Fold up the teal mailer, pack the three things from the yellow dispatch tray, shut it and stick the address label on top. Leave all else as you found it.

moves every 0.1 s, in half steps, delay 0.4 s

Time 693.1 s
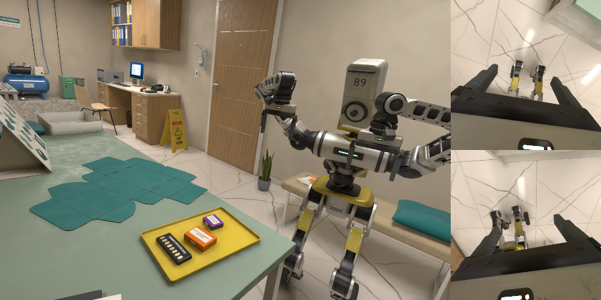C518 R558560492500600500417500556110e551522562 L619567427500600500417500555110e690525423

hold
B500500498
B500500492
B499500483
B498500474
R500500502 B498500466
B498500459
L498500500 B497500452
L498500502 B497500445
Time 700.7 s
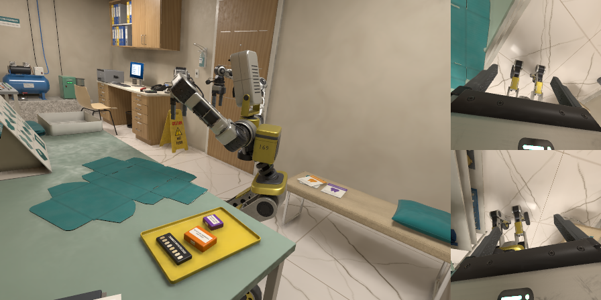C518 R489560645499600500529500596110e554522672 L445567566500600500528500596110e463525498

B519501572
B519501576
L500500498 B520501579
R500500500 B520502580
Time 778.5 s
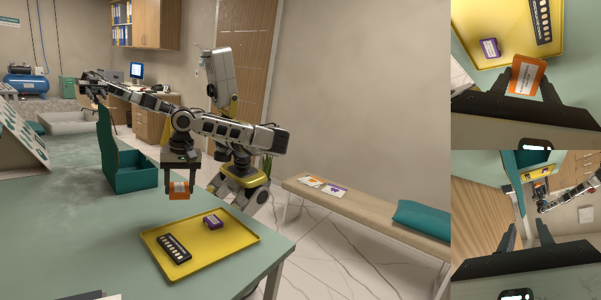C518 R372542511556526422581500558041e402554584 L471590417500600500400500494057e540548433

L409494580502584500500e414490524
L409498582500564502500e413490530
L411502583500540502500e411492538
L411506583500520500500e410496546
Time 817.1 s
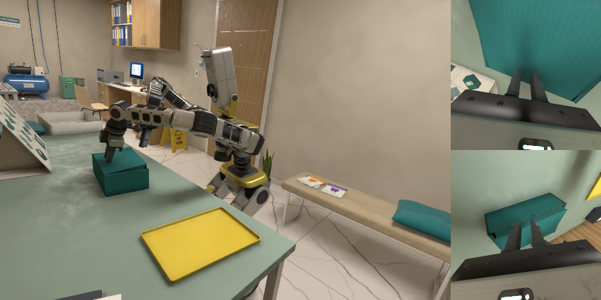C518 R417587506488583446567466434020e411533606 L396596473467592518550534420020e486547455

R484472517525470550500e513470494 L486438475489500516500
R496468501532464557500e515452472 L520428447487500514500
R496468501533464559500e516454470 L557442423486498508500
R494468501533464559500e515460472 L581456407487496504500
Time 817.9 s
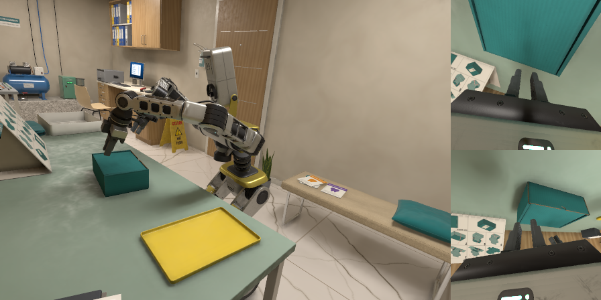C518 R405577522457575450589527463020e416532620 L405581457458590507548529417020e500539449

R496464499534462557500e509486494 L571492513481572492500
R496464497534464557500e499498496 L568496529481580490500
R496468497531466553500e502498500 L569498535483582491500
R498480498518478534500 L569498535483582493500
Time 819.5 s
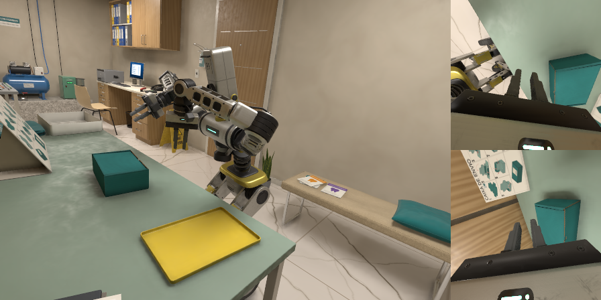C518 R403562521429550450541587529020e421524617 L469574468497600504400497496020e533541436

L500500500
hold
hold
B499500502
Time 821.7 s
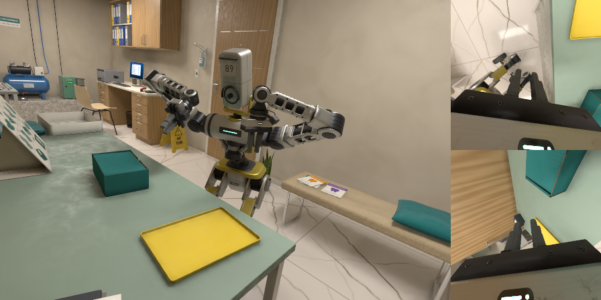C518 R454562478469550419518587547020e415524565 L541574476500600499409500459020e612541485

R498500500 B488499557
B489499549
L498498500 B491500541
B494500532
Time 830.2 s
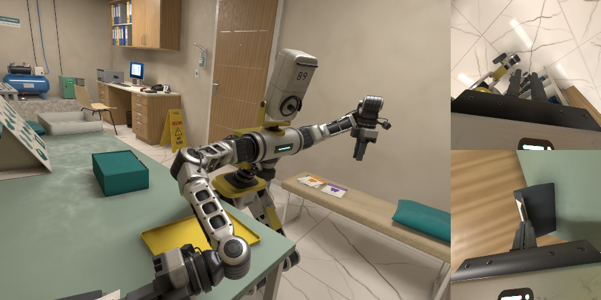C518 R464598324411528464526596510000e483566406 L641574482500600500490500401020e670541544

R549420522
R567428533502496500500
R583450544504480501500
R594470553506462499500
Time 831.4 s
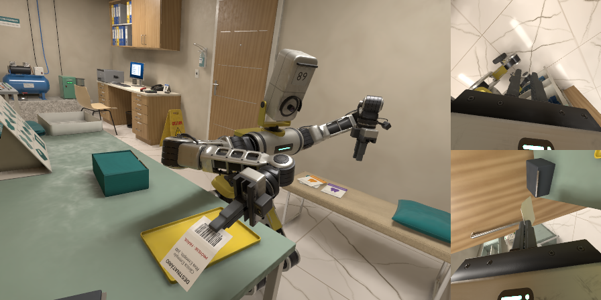C518 R508570348441533427517594529000e473559413 L641574482500600500490500401020e670541544

R613494570509450498500
R612494572509450498500
R614494575509450498500
R614492575509450498500e540460493
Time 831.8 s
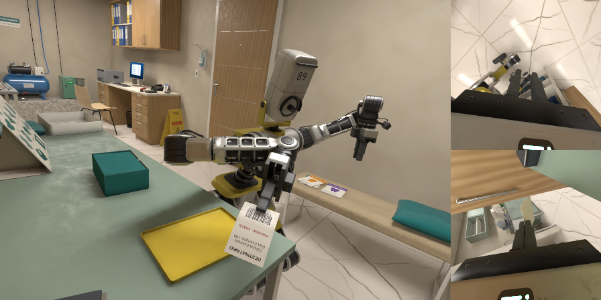C518 R532567364471538412506592538000e476555413 L641574482500600500490500401020e670541544

R614494577509450498500e544458496
R613492579509450498500e545460496
R613492579509450498500e550466495
R613494581509450498500e552470496
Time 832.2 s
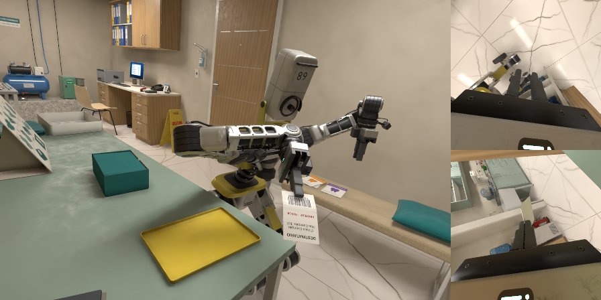C518 R556565380504543410492590543000e484547411 L641574482500600500490500401020e670541544

R609494580511452498500e551474498
R600492574509454498500e547480497
R568496550507468497500e531490498
R532500522504486499500
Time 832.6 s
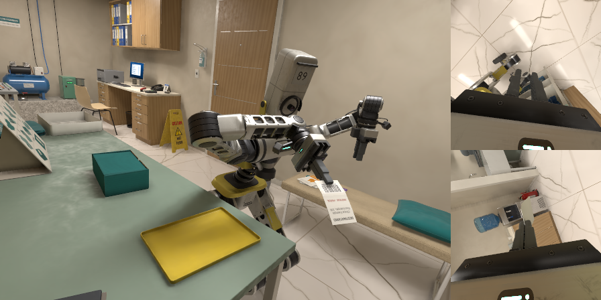C518 R579563397536547419477588541000e494538410 L641574482500600500490500401020e670541544

R511502508502494498500
R504500503
hold
hold
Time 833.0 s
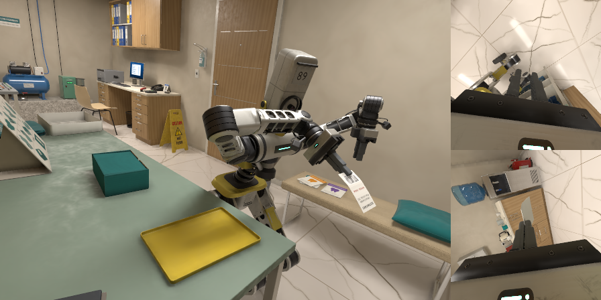C518 R594562407553550431469587539000e502535410 L641574482500600500490500401020e670541544

B499500499
B496500494
B489500485
B480501473
B472501461
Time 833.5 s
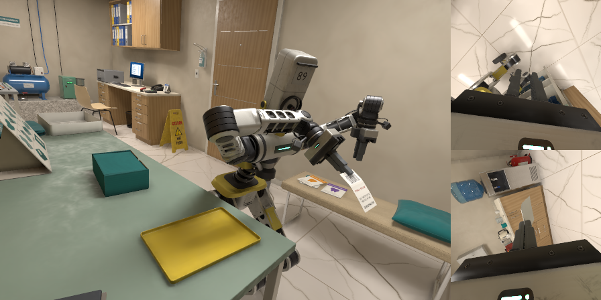C518 R594562408554550432469587539000e501536410 L641574482500600500490500401020e670541544

R498498502 L498498500 B465501450
R498500500 B459502441
L498500500 B454503434
B450503429
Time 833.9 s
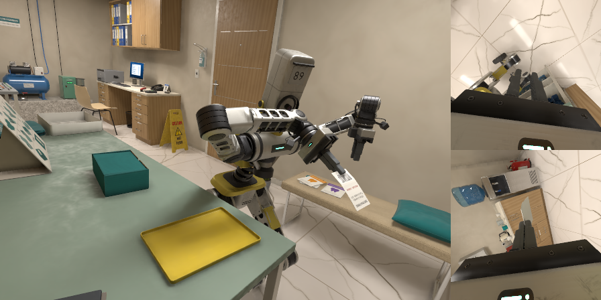C518 R584562410550550429471587541000e489536420 L635574482500600500484500401020e667541542

R498500500500502500500 B447504425
B446504423
B446504423
B448504425
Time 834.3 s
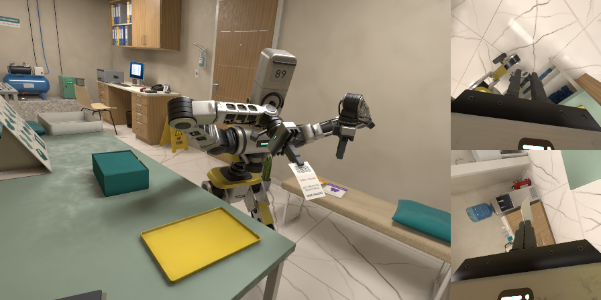C518 R554562421536550421479587545000e460536451 L616574482500600500466500406020e659541535

B451504429
R502500500 B455503435
B460502442
B466501451
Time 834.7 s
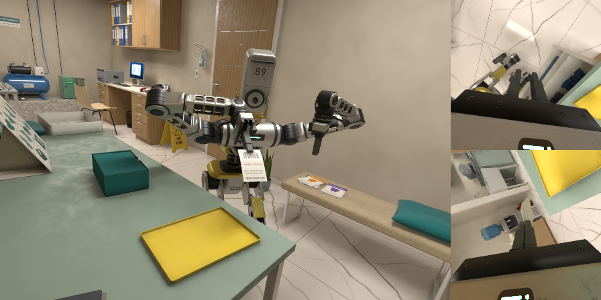C518 R519562444517550415491587549000e435536494 L594574488500600500445500416020e648541529

R502500498 B473501462
B481500474
B490500485
R502502498 L502500500
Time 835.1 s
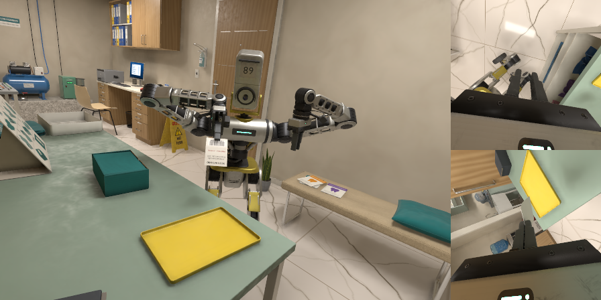C518 R495562467500550413500587550000e423536530 L577574497500600499430500428020e638541527

hold
hold
L500500500
hold
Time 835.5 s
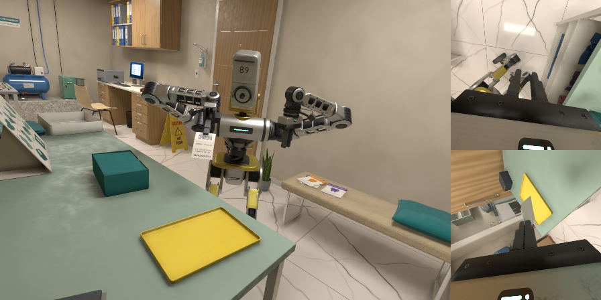C518 R487562477494550413504587549000e421535541 L572574501500600499425500433020e636541527

R500500498500498500500
hold
hold
hold
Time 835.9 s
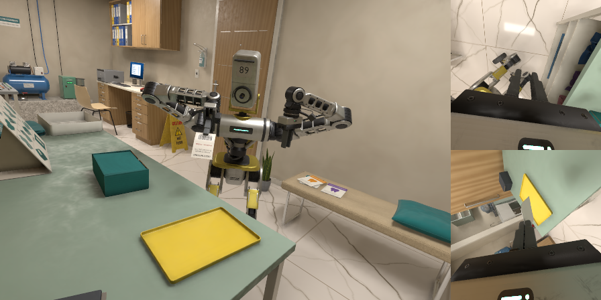C518 R488562477494550413503587550000e421535540 L572574501500600499426500433020e636541527

B501500498
B502500491
B505500481
B508500470
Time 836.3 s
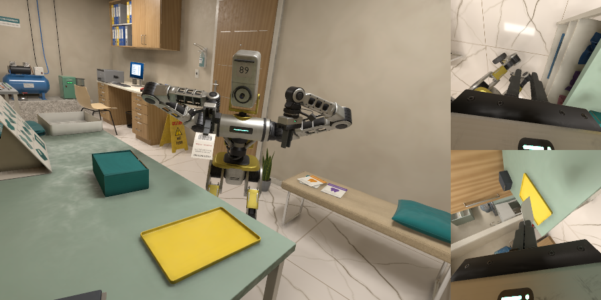C518 R488562476495550413503587550000e421536540 L572574501500600499426500433020e636541527

R498500500 B510500461
L498500500 B512499451
L498500500 B515499443
B517499436
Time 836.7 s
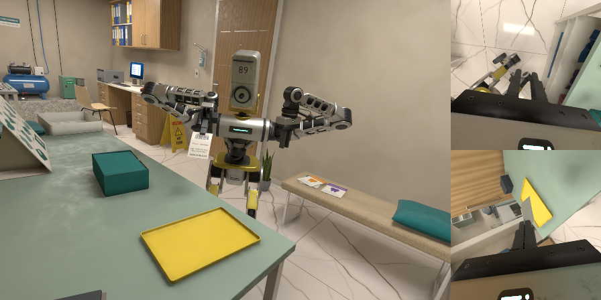C518 R482562477490550414506587549000e418536544 L568574497500600499422500437020e632541519

R498502500 B518499430
B519499426
B520499423
B520498421
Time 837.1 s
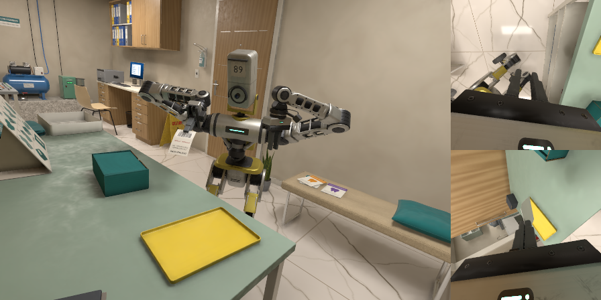C518 R464562480476550417514587548000e412536557 L551574485500600500413500451020e619541497

B520498421
R500500502500502500500 B520498422
L500500500 B520499425
B518499429
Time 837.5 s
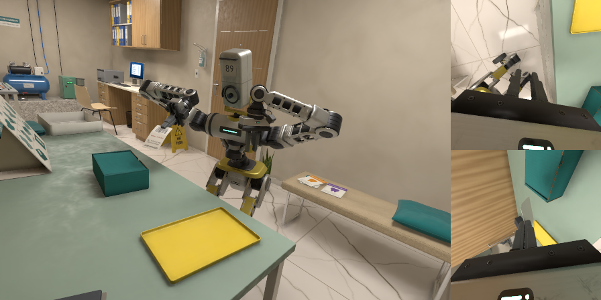C518 R439562490457550424524587543000e407536577 L526574475500600500404500473020e594541470

B517499435
R500498500 B515499442
B513500450
B510500459
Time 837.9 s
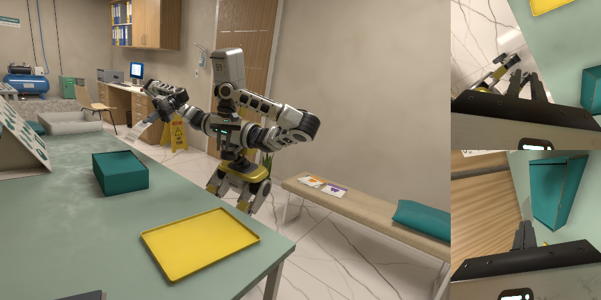C518 R418562505441550436534587536000e406536597 L499574470500600500400500495020e565541450

R502500498 B508500468
B506500478
L502500500 B503500489
R500500498500498500500 L502500498
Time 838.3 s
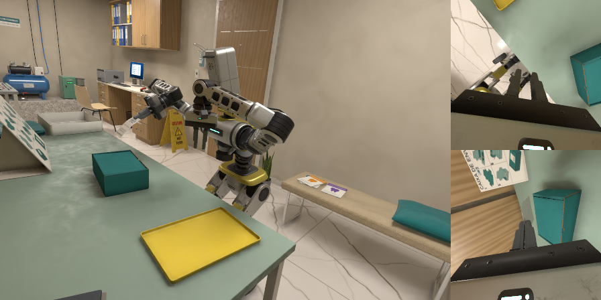C518 R406562518432550446539587531000e409536610 L480574471500600500401500511020e542541441

hold
hold
R500500500 L500500500
hold
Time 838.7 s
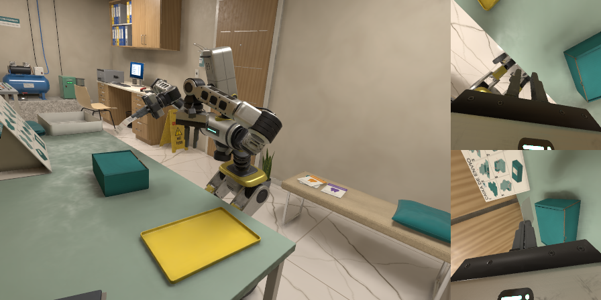C518 R403562521430550449540587529000e410536613 L476574471500600500401500515020e536541439

hold
R503512476500500502500 L445502500505486507500
R505524450497500504500 L388504499510474514500
R505530440 L366506497511470516500
R507526442497500504500 L368504499511468518500e425492518
R509526443497500504500 L368504499511468518500e424492524
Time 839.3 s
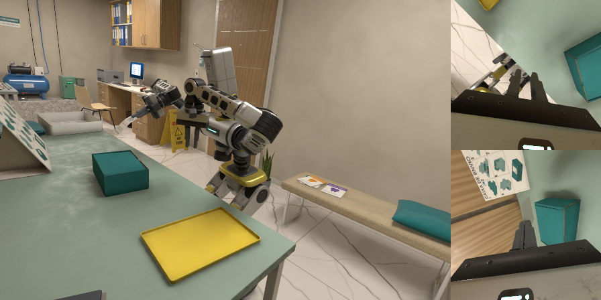C518 R404562520430549449540587529000e409535611 L475574471499600500401499514020e534541439

R507528442497500504500 L366504499511470518500e421498528
R507528442497500504500 L364506497509468518500e421504532
R507526442497500504500 L366504497509468518500e420506538
R507528442497500504500 L366504497511468518500e418510543
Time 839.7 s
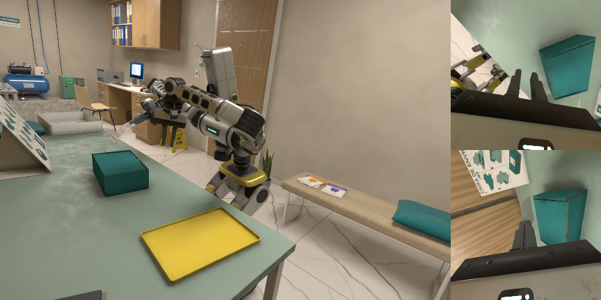C518 R405568508429547448538588528000e408534596 L447574471486599506401487490020e517539443

R509528445497500504500 L366504497510468520500
R508524449497500504500 L371504496509470518500
R507520454497500504500 L383502496509472516500
R504514468 L423502498506482511500
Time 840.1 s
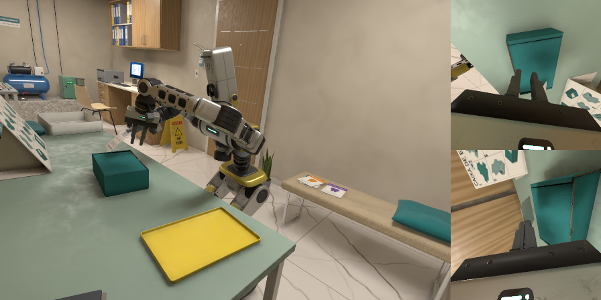C518 R407574495427544448536590526000e409536581 L418575470473596509409477466020e499540451

R503508482498500502500 L465500500501492506500
L490498500499496504500
hold
R498500500
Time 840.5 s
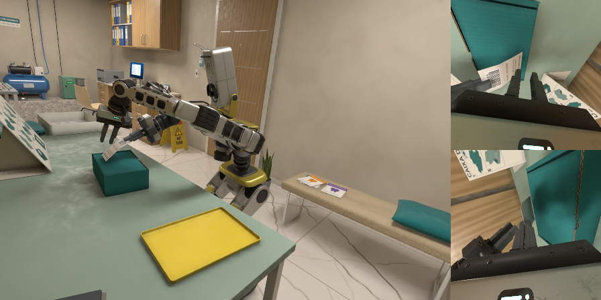C518 R408580484426541447533591525000e411538571 L392576470460591509421471446020e483544463

hold
R500504500 L500502500498500500500
R504518503 L502512500493496493500
R506534503 L504526501485494485500
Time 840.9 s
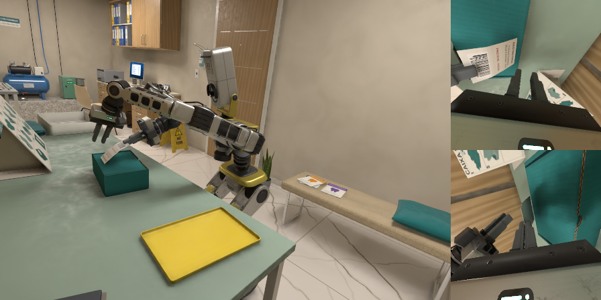C518 R408580483426541447533591524000e411539570 L390576470459591508423470444020e483545464

R509544506e498512487 L506544503480492478500
R515546509 L507558505479490474500
R518542512 L507564505480492478500
R514532511 L507564505485494483500
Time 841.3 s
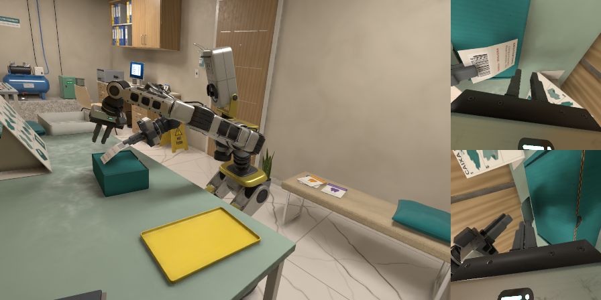C518 R409583483426541447533591524000e410541569 L390578470462592504423470444020e481544467

R509518506 L506554501
L500538500
L500524500
L500514500
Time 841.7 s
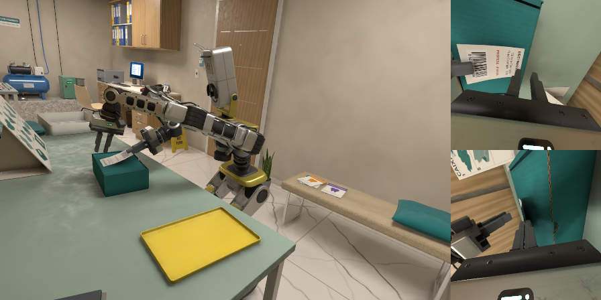C518 R412592485426540447533591524000e410543566 L392590471478597488421475444020e475548474

L500514500
hold
hold
R500500500500500500514
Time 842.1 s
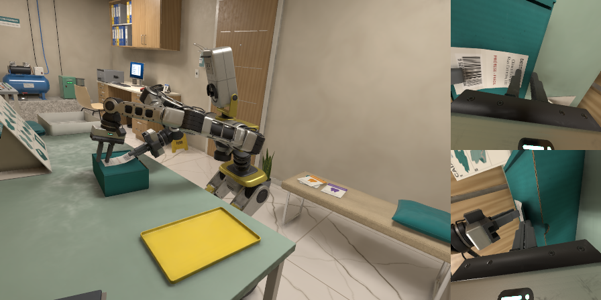C518 R412593485426540447533591524000e410544566 L392597471480597486421476443020e475550473

hold
hold
hold
R507496505
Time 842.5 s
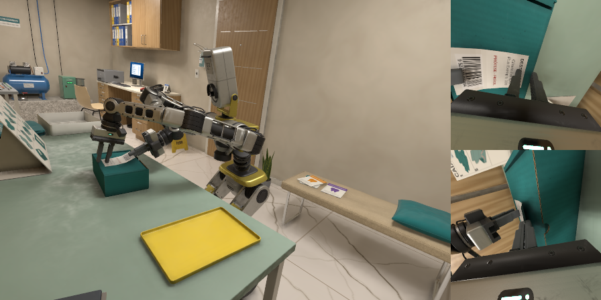C518 R412593485426540447533591524000e410544566 L392597471480597486422476443020e475550472

R523488517
R536478527 L502498502500500498500
R541472530 L507474505501500496500
R516470544505500495500 L521460516505500493500
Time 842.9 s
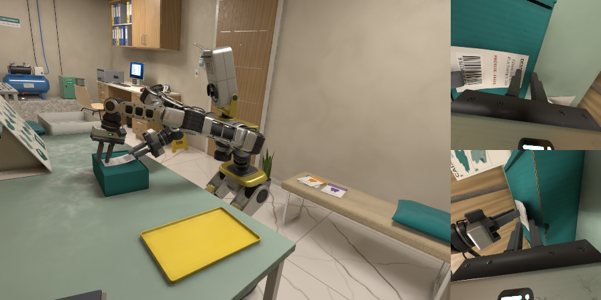C518 R413593486426540447533592524014e410544566 L392597471480597486422476443020e475550472

R473470568511500486500 L543464531510500488500
R438472588514500478500e467488640 L557486543514500482500
R431476593517500477500 L564506549514500478500
R433474593517500477500 L554524539512500482500
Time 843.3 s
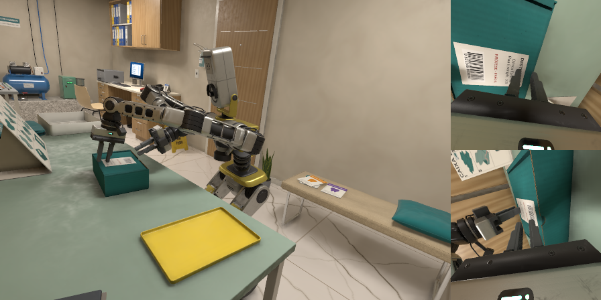C518 R420588492426541447533591524014e411540569 L393594472482597487421478443020e475548474

R433474593517500477500 L529536520
R450478572512500482500 L509538506
R475490534 L502532500
L500522498505500497500
